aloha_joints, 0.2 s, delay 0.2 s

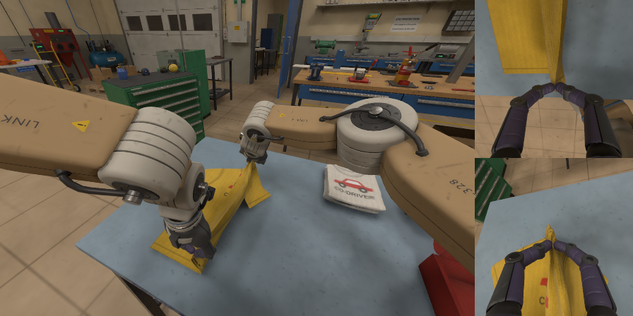R joints 103 1 -115 53 -59 -17 -86, 664 -170 106, 66 -16 -73, -52 -80 -30, 0, tips 0 -10 144, 0 7 143. L joints 124 -5 -107 106 -67 18 -103, 339 44 107, 13 3 -99, -54 -83 -10, 0, tips 0 10 144, 0 -6 143. Torso joints 423. Base. Head -10 35. Camera 117 -16 509, 80 -14 -58, -17 -99 0
[2.158, -0.082, -1.867, 1.845, -1.174, 0.317, -1.803, 0.00, 0.000, 0.010, 0.144, 0.000, -0.006, 0.143, 1.796, 0.018, -2.007, 0.934, -1.031, -0.300, -1.509, 0.00, 0.000, -0.010, 0.144, 0.000, 0.007, 0.143, 0.423, 0.000, 0.000, 0.000, -0.172, 0.611]

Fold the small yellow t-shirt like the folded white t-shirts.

[2.227, -0.028, -1.863, 1.836, -1.213, 0.390, -1.878, 0.00, 0.000, -0.009, 0.133, 0.000, 0.020, 0.127, 1.823, 0.006, -1.968, 0.897, -0.994, -0.283, -1.500, 0.00, 0.000, 0.010, 0.133, 0.000, -0.020, 0.127, 0.423, 0.000, 0.000, 0.000, -0.171, 0.611]
